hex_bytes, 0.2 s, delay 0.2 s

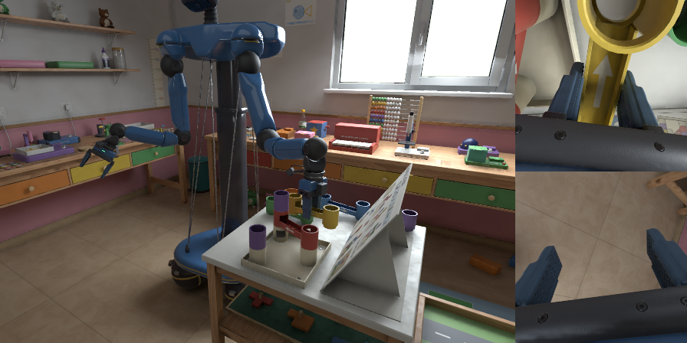R -789 439 1340, -51 79 -34, -83 -56 -5, 94. L 180 454 908, -2 100 -5, 73 5 68, 38. Base. Camera 543, 0 32 95, 100 0 0

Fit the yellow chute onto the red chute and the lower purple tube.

80080080080080080000072A7376D082A7DEBA3FFB800800800
